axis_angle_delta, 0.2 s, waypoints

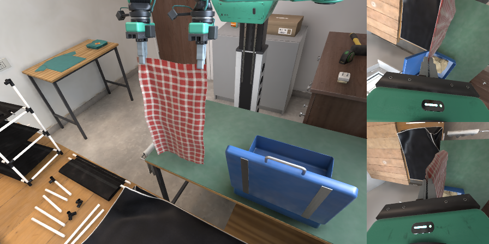R 775 -115 1284, 32 5 -95, -93 -16 -32, 2. L 739 95 1284, 31 5 -95, -93 -17 -31, 2. Base. Camera 1303 418 1610, -61 -46 -65, -52 85 -11

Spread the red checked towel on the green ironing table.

right position: 0.7 -0.1 -0.2; rotation: 0.05 -0.35 -0.93 4.3; gripper: 0.0
left position: 2.2 0.1 -0.4; rotation: 0.05 -0.35 -0.93 4.3; gripper: 0.0
base: 0.0 0.0 0.0
